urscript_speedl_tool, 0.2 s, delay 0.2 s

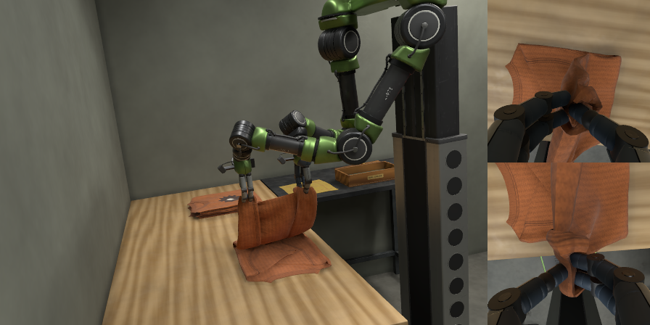R 166 415 1439, 0 100 0, -20 0 98, 1, tips 0 -8 144, 12 9 146, -12 11 146. L -40 413 1412, 0 100 0, -20 0 98, 0, tips 0 8 144, 12 -6 145, -12 -5 146. Base. Camera 646, -2 20 98, 99 12 0

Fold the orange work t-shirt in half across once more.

speedl(in_tool([0.000, 0.005, 0.000, 0.00, 0.00, 0.00]), a=5) # right
rq_move(255) # right
set_thumb([0.000, 0.000, 0.000]) # right
set_index([0.000, 0.000, 0.000]) # right
set_middle([0.000, 0.000, 0.000]) # right
speedl(in_tool([0.000, 0.005, 0.000, 0.00, 0.00, 0.00]), a=5) # left
rq_move(255) # left
set_thumb([0.000, 0.000, 0.000]) # left
set_index([0.000, 0.000, 0.000]) # left
set_middle([0.000, 0.000, 0.000]) # left
set_base([0.000, 0.000, 0.00])
